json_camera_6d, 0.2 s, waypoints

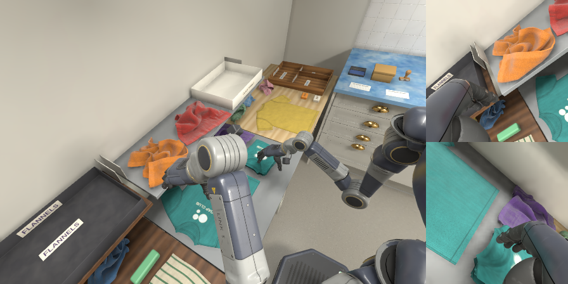R 282 112 1046, 8 70 71, -84 -33 43, 96, tips 15 -8 124, 21 102 125, 4 103 125, -12 103 122, -28 103 103. L -56 120 560, 8 70 71, 84 33 -43, 94, tips 15 8 124, 21 -100 126, 4 -103 125, -12 -103 122, -28 -103 103. Base. Camera 978, -8 -70 -71
{"right": {"position": [0.282, 0.112, 1.046], "rotation": [-0.538, 0.631, -0.559, -0.839, -0.334, 0.430], "gripper": 0.096, "thumb": [0.015, -0.008, 0.124], "index": [0.021, 0.102, 0.125], "middle": [0.004, 0.103, 0.125], "ring": [-0.012, 0.103, 0.122], "little": [-0.028, 0.103, 0.103]}, "left": {"position": [-0.056, 0.120, 0.560], "rotation": [0.538, -0.629, 0.561, 0.839, 0.333, -0.430], "gripper": 0.094, "thumb": [0.015, 0.008, 0.124], "index": [0.021, -0.100, 0.126], "middle": [0.004, -0.103, 0.125], "ring": [-0.012, -0.103, 0.122], "little": [-0.028, -0.103, 0.103]}, "base": [0.000, 0.000, 0.000]}

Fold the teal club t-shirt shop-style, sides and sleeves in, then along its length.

{"right": {"position": [0.265, 0.115, 1.046], "rotation": [-0.538, 0.630, -0.559, -0.839, -0.336, 0.429], "gripper": 0.089, "thumb": [0.015, -0.002, 0.125], "index": [0.021, 0.100, 0.125], "middle": [0.004, 0.102, 0.125], "ring": [-0.012, 0.098, 0.122], "little": [-0.028, 0.098, 0.105]}, "left": {"position": [-0.052, 0.150, 0.598], "rotation": [0.538, -0.631, 0.559, 0.839, 0.335, -0.429], "gripper": 0.086, "thumb": [0.015, -0.001, 0.126], "index": [0.021, -0.099, 0.126], "middle": [0.004, -0.102, 0.125], "ring": [-0.012, -0.099, 0.122], "little": [-0.028, -0.099, 0.105]}, "base": [0.000, 0.000, 0.000]}
